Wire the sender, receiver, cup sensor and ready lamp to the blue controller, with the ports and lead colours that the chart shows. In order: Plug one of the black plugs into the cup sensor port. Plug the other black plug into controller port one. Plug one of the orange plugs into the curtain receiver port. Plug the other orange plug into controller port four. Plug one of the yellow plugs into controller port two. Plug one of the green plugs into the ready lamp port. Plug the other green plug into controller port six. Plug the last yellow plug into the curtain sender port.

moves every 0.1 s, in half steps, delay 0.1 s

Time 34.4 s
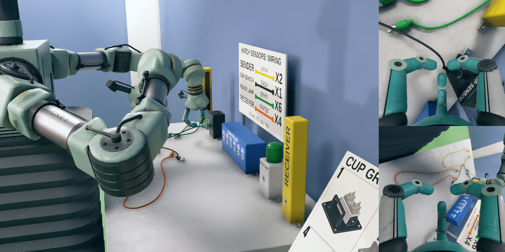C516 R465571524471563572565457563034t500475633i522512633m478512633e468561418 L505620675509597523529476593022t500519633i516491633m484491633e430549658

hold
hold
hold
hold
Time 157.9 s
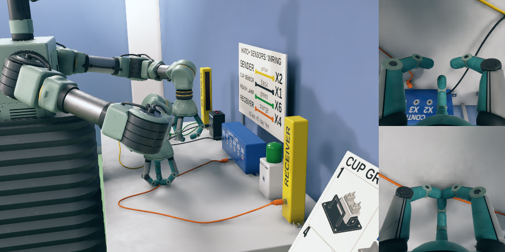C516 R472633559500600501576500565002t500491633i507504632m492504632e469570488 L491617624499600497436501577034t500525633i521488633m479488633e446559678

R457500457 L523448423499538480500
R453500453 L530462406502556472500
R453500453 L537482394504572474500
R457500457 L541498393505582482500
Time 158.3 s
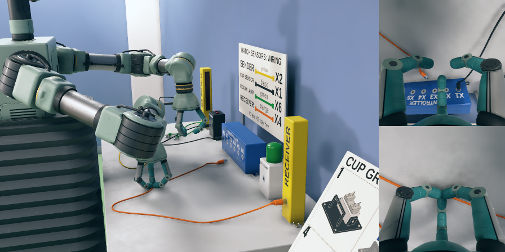C516 R465633553500600501576499565002t500491633i507505632m492505632e466570482 L496610612509600496455507589034t500525633i521488633m479488633e451555670

R464500465 L547514397508584501500
R476500476 L553524405509580517500
R485500487 L555536422508568525500
L554540440506554522500
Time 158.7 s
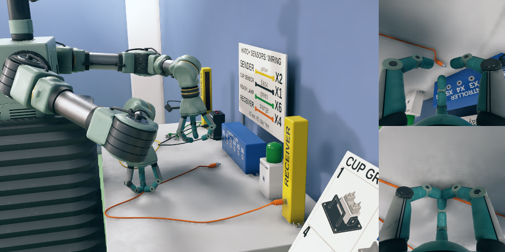C516 R460633548500600501576499565002t500491633i507505632m492505632e463570477 L504613595506600497500503600034t500525633i521488633m479488633e458552649

L543534463505534514500
L529524482502518506500
L514512497500508502500
hold
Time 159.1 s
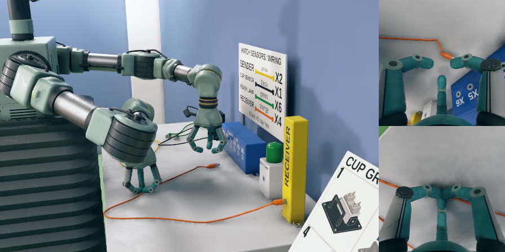C516 R460633547500600501576500565002t500491633i507505632m492505632e463570477 L511619588496600499520502598034t500525633i521488633m479488633e459553634

hold
hold
Rm501500500 L496498500
hold
hold
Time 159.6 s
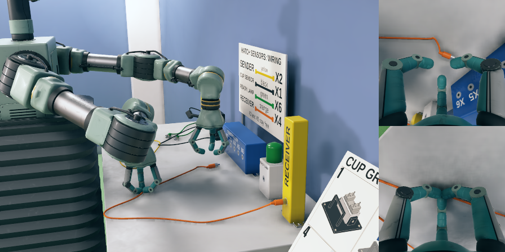C516 R460633547500600501576500565002t500491633i507505632m492505632e463570477 L511619588496600499520502598034t500525633i521488633m479488633e459553633

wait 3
L490510503500494500500
L484524503500488500500
L480540503500482500500
L482546503500482498500
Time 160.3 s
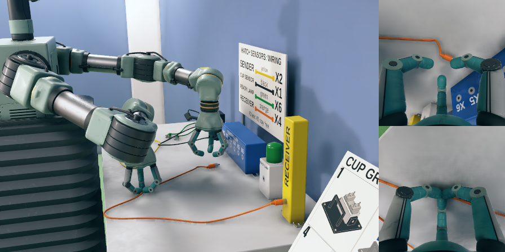C516 R460633547500600501576500565002t500491633i507505632m492505632e463570477 L510623588496600499515502599034t500525633i521488633m479488633e459555635

L484546501500486498500
L488542501500490498500
L492534501
L494528502500498500500
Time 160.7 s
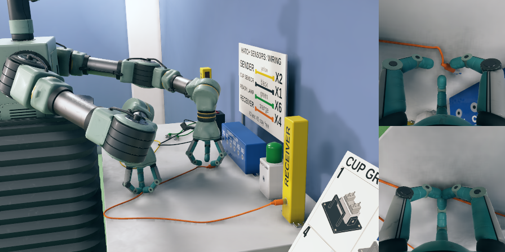C516 R460633547500600501576500565002t500491633i507505632m492505632e463570477 L508630588497600499508501600034t500525633i521488633m479488633e458561636

L496520502
L498512502
L498506502
hold
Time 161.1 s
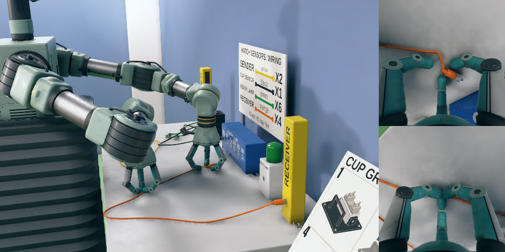C516 R460633547500600501576500565002t500491633i507505632m492505632e463570477 L508633588497600499509501600034t500525633i521488633m479488632e457562635

hold
Lt500495500i496502500m503502500
Lt500487500i489506500m510506500
hold
Lt500496500i496503499m505503500
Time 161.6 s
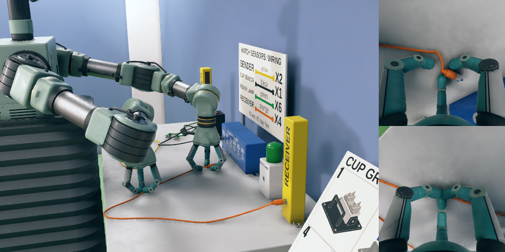C516 R460633547500600501576500565002t500491633i507505632m492505632e463570477 L508633588497600499509501600020t500517632i516491633m484491632e457563635

Lt500498497i493504494m506504495
Lt500493493i487507489m513508489
L496498502t500490492i486508488m515509487
Rt500495501i505502501m496502501 L496490502t500492496i492504496m510507493
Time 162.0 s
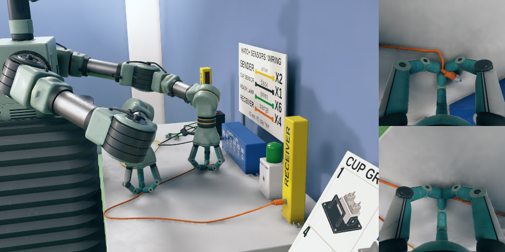C516 R460633547500600501576500565002t500491633i507505632m492505632e463570477 L508634588497600499509501600004t500512629i506496627m491494628e457563635

R496498502t500486501i513507501m488507501 L496482502i494503498m507505497
R496496502t500481501i518510500m483510500 L496474502t500493497i494503497
Rt500482501i517509500m484509500 L496468500m507506496
Rt500485501i510506500m489506500 L498464500t500493497i494503497m506505496
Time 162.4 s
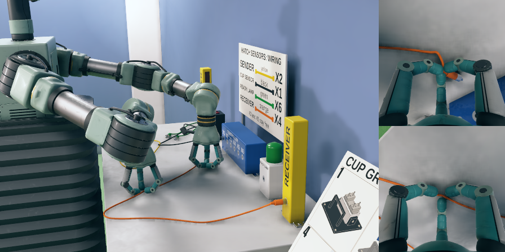C516 R460633547500600501576500565030t500477633i520511633m481511632e463570477 L508631588497600499508501600002t500512630i505497628m493494629e458561636

R498494502t500490501i504502500m495503500 L498460502t500494497i495503498m505505497
R498490502t500493501m499501500 L498462502t500495498i496502499m504504498
R498484502t500497500 L496466502i497502499m504504498
R498472502t500503499 L496476502t500496498i498501499m503503499
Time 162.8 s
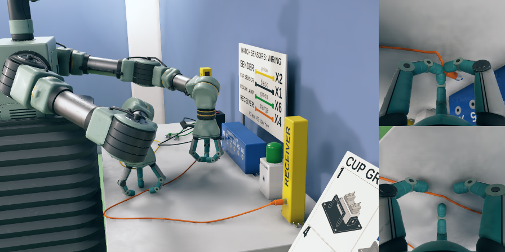C516 R460633547500600501576500565048t500465634i526515633m473515632e463569477 L508626588497600499508501600002t500512632i505497629m493494630e458558637

R498458502t500505499 Lt500496498i499501500m502503499
R496442502t500505499 Lt500497498
R498432502 Lt500497499i500500501m501502500
R498430500
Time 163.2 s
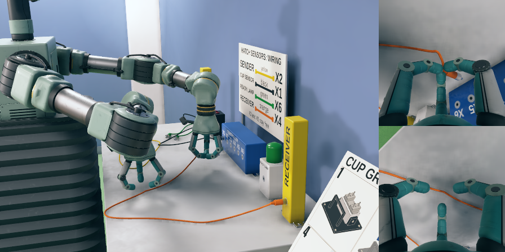C516 R460626547500600501576500565045t500469633i526515633m474515632e465563477 L508624588497600499509501600003t500512632i506497630m492494631e458556637

R498436500
R496454500 L496496502m501502499
Lt500498499i501500501
Lm500502500
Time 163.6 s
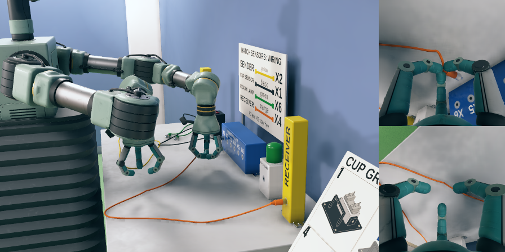C516 R460616547500600501576500565045t500470632i526515633m474515632e466556477 L508624588497600499509501600004t500512633i506496631m492494632e458556637

hold
hold
hold
R498498504
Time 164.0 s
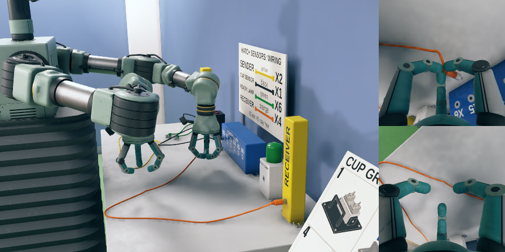C516 R460616547500600501576500565045t500470632i526515633m474515632e466556477 L508623588497600499508501600004t500512633i507496632m491493633e458556637

R498498506
Li501499501
hold
hold
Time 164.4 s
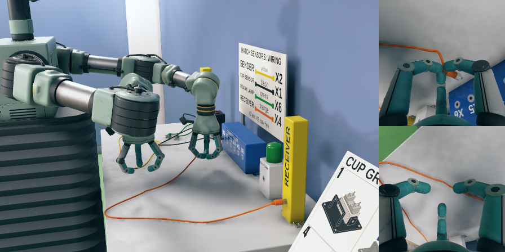C516 R460616547500600501576500565045t500470632i526515633m474515632e467556478 L508623588497600499508501600005t500512633i507496632m491493633e458556637

L494492502
L492484503498502498500
L489474513492508493500
L490466523487514489500
L502472536481520483500
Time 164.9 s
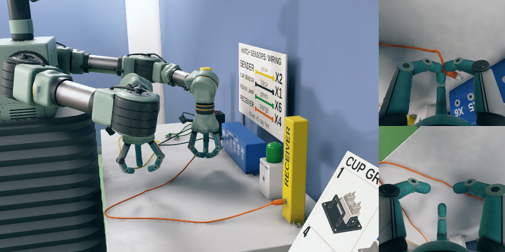C516 R460616547500600501576500565045t500470632i526515633m474515632e467556478 L507621589499600497511503599005t500512633i507495632m491493633e458555643

L517484543477524478500
L529504542479522479500
R498498502 L534518534485518483500
L529520522491512489500
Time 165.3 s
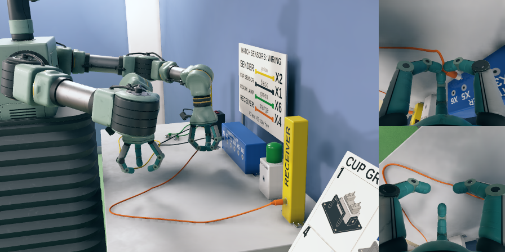C516 R460616547500600501576500565045t500470632i526515633m474515632e467556478 L511620595509598485524513596005t500512633i507495632m491493633e455558654

L521516513
L510508507
hold
hold
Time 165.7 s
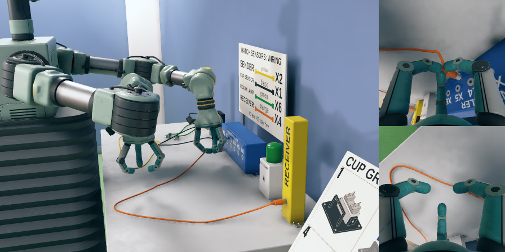C516 R460616547500600501576500565045t500470632i526515633m474515632e467556478 L515623597511598482528514595005t500512633i507495632m491493633e455560655

hold
L502496502500500502500
L506494504500500504500
L512494505498502506500
L512494505498502506500
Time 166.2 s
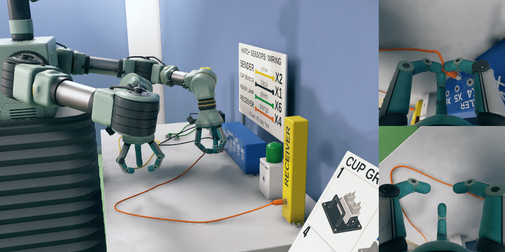C516 R460616547500600501576500565045t500470632i526515633m474515632e467556478 L515622597510598482528515595005t500512633i507495632m491493633e456560653

L512494505498502506500
L512494503
L512496505
L512498505
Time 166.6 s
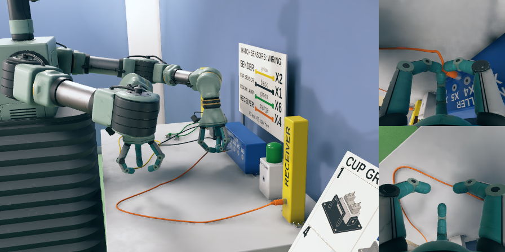C516 R460616547500600501576500565045t500470632i526515633m474515632e467556478 L518622598507598481528517594005t500512633i507495632m491493633e456559650

L510498505
L510496505
L508496505502500496500
L508496505502500494500
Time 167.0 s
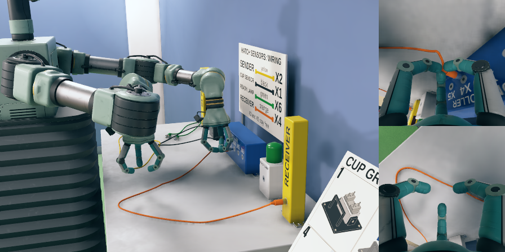C516 R460616547500600501576500565045t500470632i526515633m474515632e467556478 L520622598506598481528517594005t500512633i507495632m491493633e457558648

L510496505503500492500
L516496507501500490500
L524496508501500492500
L529496510
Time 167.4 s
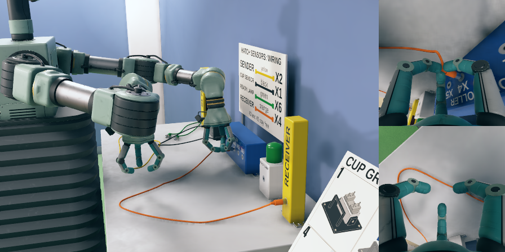C516 R459616547500600501576500565045t500470632i526515633m474515632e467556478 L522622598510598482529515594005t500511633i507495632m492493633e457559648

L527496510
R500498502 L520496507
L508494505
L500494502
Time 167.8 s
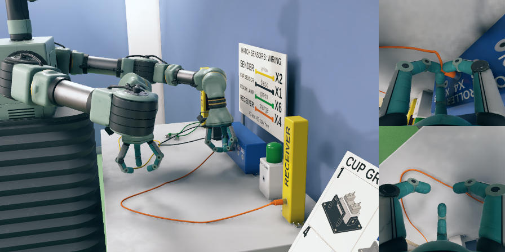C516 R459616547500600501576500565045t500470632i526515633m474515632e467556478 L524622599511598481529515595005t500510632i508494633m492491633e457559645

L490494501
L484496499
L484494499
hold
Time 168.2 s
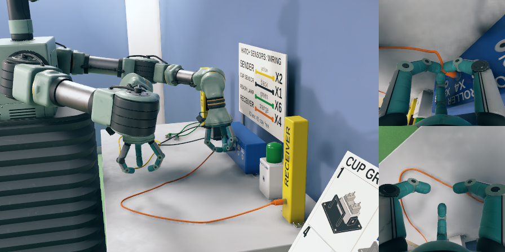C516 R460616547499600501576500565045t500470632i526515633m474515632e467556478 L523622599512598482529514595005t500511633i508495633m491493633e457559649

hold
hold
Lm501501499
hold
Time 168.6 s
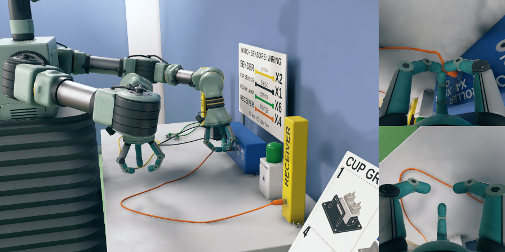C516 R460616547500600501576500565045t500470632i526515633m474515632e467556478 L523622599512598482529514595005t500512633i508495633m491494633e457559649

L490498499t500499499i501500500m500500499
Lt500502499i504498500m497499500
Lt500506499i508496500m494497500
Lt500506499i508496500m493496500
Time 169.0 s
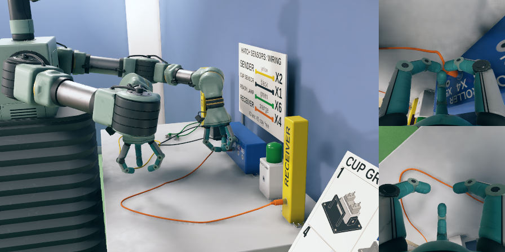C516 R460616547500600501576500565045t500470632i526515633m474515632e467556478 L522622598512598482530514595011t500515633i511494632m488493633e457559649

Lt500505499m495497500
Lt500503499
hold
hold
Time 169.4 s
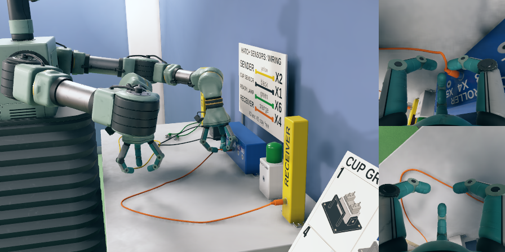C516 R460616547500600501576500565045t500470632i526515633m474515632e467556478 L522622598512598482529514595023t500520632i516491633m484490633e456559650

Lt500499500
R498496500t500502500i496498500m503498500 L496496502t500503501i504497500m496498500
R500488498t500503500m504497500 L490492501t500505501i505497500m495497500
R502476494500500498500i496498500 L480484505
R516456477498500494500i499500500m500499500e488476473 L459468515500504498500t500502500
